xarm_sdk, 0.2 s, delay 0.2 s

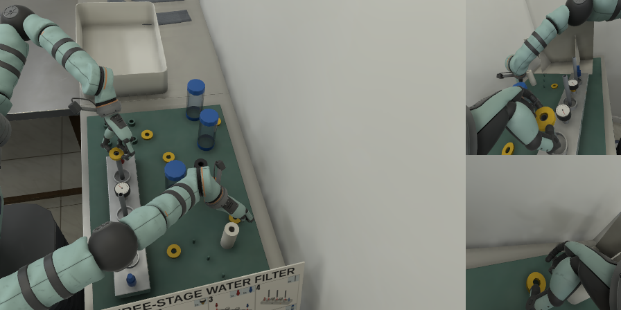R 716 -16 44, 27 22 -94, 63 -77 0, 31, tips 13 9 91, 13 69 92, 5 36 62. L 400 156 162, -28 -34 -90, -77 64 1, 21, tips 14 -16 91, 14 -61 92, 5 -38 55. Base. Camera 459 -421 985, 25 52 -81, 96 -25 14
right.set_servo_cartesian([716.1, -15.7, 43.6, 179.8, -20.1, 39.5])
right.set_gripper_position(328)
right.move_thumb(12.6, 9.1, 91.0)
right.move_index(13.0, 69.1, 91.5)
right.move_middle(5.3, 36.4, 62.4)
left.set_servo_cartesian([400.2, 156.0, 162.3, 179.6, -26.1, -129.4])
left.set_gripper_position(218)
left.move_thumb(13.9, -16.1, 90.8)
left.move_index(14.2, -60.9, 91.8)
left.move_middle(5.3, -37.7, 54.9)
base.move(0.0, 0.0, 0.0)

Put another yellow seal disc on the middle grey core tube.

right.set_servo_cartesian([716.2, -16.4, 31.5, 179.8, -20.3, 38.3])
right.set_gripper_position(326)
right.move_thumb(12.6, 8.7, 90.7)
right.move_index(13.1, 69.1, 91.5)
right.move_middle(5.3, 36.5, 62.8)
left.set_servo_cartesian([400.2, 155.9, 162.5, 179.6, -26.1, -129.5])
left.set_gripper_position(54)
left.move_thumb(14.0, -18.6, 89.8)
left.move_index(14.8, -56.6, 90.6)
left.move_middle(5.3, -37.7, 55.0)
base.move(0.0, 0.1, 0.0)
